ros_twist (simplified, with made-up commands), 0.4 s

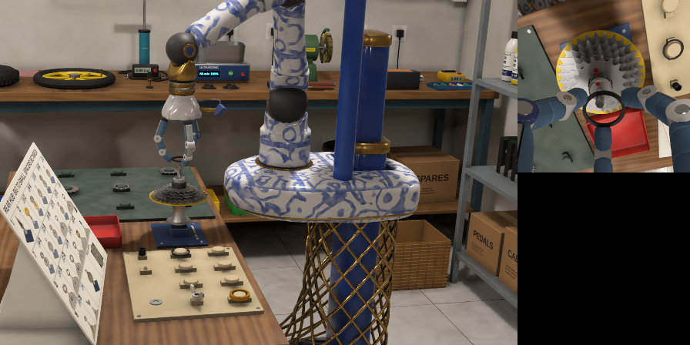R 376 248 193, 0 1 -100, 72 70 1, 38, tips 0 -26 146, 23 14 147, -25 13 147. Base. Camera 602 2030 689, -22 -93 -28, -98 21 4

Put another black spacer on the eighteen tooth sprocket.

twist: {linear: {x: 0.006, y: -0.012, z: -0.065}, angular: {x: 0.01, y: -0.01, z: 0.07}}
gripper: {position: 0.023}
thumb: {thumb_x: 0.000, thumb_y: 0.000, thumb_z: 0.000}
index: {index_x: 0.000, index_y: 0.000, index_z: 0.000}
middle: {middle_x: 0.000, middle_y: 0.000, middle_z: 0.000}
cmd_vel: {linear: {x: 0.000, y: 0.000}, angular: {z: 0.000}}
